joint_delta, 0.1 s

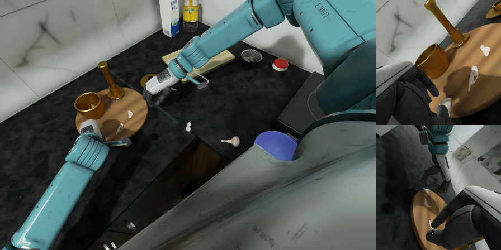R joints 101 44 -139 86 12 26 55, 504 -195 88, 19 22 -96, 19 95 25, 0, tips 15 36 124, 16 58 126, 6 44 74. L joints 36 9 -59 88 -12 -69 61, 525 15 31, 23 -1 -97, -97 4 -23, 10, tips 18 -29 107, 17 -65 108, 6 -43 74. Torso joints 361. Base. Head -37 57. Camera 106 -42 584, 43 -32 -84, -60 -80 0

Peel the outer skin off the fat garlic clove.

R500500500500500500500501t500500500i500500500m500500500 L462515482515377541568501t500500500i500500500m500500500 B500500500 E499500
